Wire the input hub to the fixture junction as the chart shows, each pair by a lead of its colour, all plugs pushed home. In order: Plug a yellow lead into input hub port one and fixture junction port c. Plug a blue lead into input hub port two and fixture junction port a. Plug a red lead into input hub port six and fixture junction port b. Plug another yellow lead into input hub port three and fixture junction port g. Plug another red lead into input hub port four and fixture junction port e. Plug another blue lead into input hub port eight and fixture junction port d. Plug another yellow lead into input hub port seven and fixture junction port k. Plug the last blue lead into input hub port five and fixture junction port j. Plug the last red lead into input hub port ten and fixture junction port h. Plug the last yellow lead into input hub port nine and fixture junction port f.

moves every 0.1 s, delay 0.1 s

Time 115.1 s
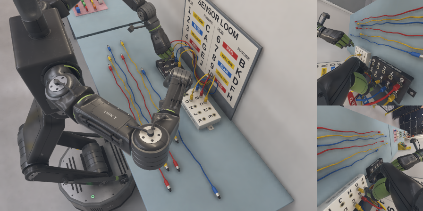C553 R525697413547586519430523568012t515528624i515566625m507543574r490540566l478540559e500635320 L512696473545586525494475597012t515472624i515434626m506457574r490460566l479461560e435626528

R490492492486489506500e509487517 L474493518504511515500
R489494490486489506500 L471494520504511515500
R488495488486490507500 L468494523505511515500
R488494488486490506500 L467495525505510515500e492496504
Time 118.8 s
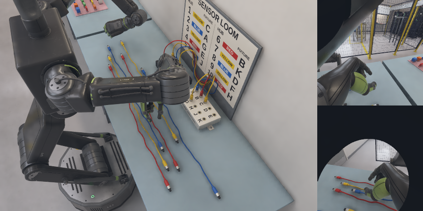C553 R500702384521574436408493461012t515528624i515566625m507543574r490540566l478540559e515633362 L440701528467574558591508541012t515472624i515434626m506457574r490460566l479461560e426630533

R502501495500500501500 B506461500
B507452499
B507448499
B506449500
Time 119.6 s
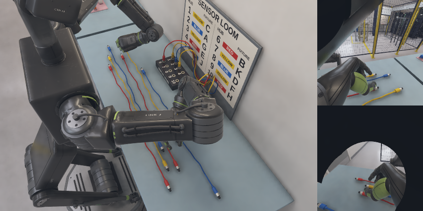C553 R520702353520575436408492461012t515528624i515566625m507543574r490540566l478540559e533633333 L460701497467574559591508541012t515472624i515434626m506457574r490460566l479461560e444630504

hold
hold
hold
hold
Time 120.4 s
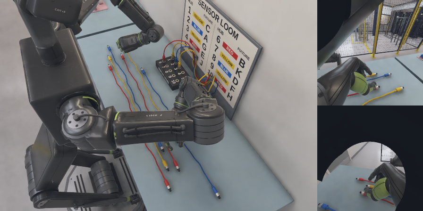C553 R519702354520574436408492461012t515528624i515566625m507543574r490540566l478540559e533634333 L460701498467574558591508541012t515472624i515434626m506457574r490460566l479461560e445630504

R499509500 L499509499
R500519499 L500518497
R500524499 L500524497
R500525499 L500525498
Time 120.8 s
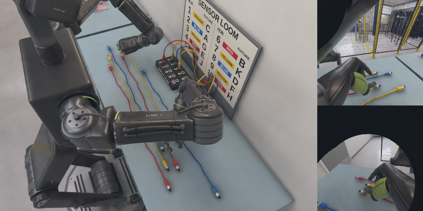C553 R519707354520574436408492461012t515528624i515566625m507543574r490540566l478540559e534638335 L460706497467574558591508541012t515472624i515434626m506457574r490460566l479461560e447634504

R500523498 L499523498
R500519498500500499500e501511506 L498519498
R499514498e501506506 L498514499
R499510499 L498510500
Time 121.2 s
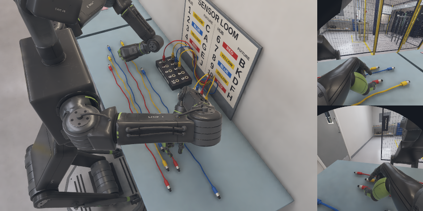C553 R520717353520574436408492462012t515528624i515566625m507543574r490540566l478540559e534643337 L459716497467574559591509541012t515472624i515434626m506457574r490460566l479461560e449640503

R499505499 L499505500
hold
hold
hold
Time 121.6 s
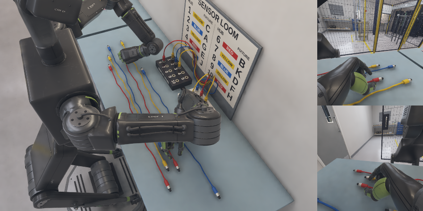C553 R520719353521574436408492461012t515528624i515566625m507543574r490540566l478540559e534644337 L459719497467574558591508541012t515472624i515434626m506457574r490460566l479461560e449641503

R500502494 L496501504e500499500
R501505489 L493504508e497500502
R501508488 L492507508e495502503
R501511490 L494510505500501499500
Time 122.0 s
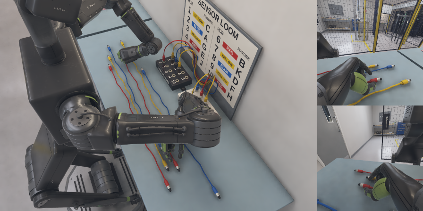C553 R520722350521574436408492462012t515528624i515566625m507543574r490540566l478540559e534645335 L457721500467574558591508541012t515472624i515434626m506457574r490460566l479461560e448641503

R500512494 L496511503
R500511497 L498510501
R499509499 L499508499
R499506500 L499506499
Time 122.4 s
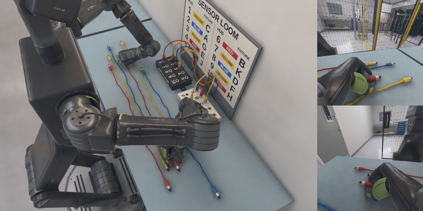C553 R520726349521574436408492462011t517528624i515566625m507543574r490540566l478540559e534648335 L457725501468574559591508540011t517472624i515434626m506457574r490460566l479461560e448644503

R499504499 L499504499
Rt495499501 Lt496501501
Rt496500500i500497499 Lt494502501
Rt497505499i501493498m500500498r500500498l501500499
Rt497508498i502489498m500500497r500500497l501500497 Lt492503500
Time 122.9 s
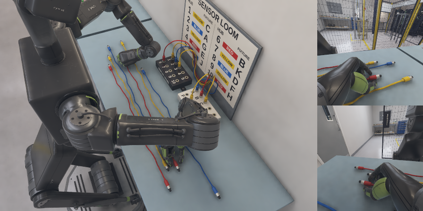C553 R520727349521574436408493461010t519529624i515565625m507543574r490540566l478540559e534648335 L457726501468574559591507540010t519470624i515434626m506457574r490460566l479461560e449644503

Rt497509498i502490498m500500497r500500497 Lt494497500i501505500
Rt497509498i501492498m500500497r500500497 Lt495497500i500505500
Rt497508498m500500497r500500497l500500498 Lt496497500i501505500
Rt497510497i501491497m500500497l500500498 Lt495496500i500506500
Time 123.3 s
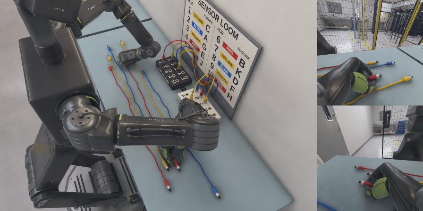C553 R521727349521574436408493461002t520533623i516558624m507543570r490540562l479540556e534648335 L457726501468574559591507540007t519469625i515438626m506457574r490460566l479461560e449644503

Rm500500497r500500497l500500498 Lt496496500i501506500
Rm500500497l500501498 Lt495496500i500506500
Rm500500497r500501497l500501498 Lt495499499
Rm500500497l500501498 Lt496493498i501507498m500500499l500500499
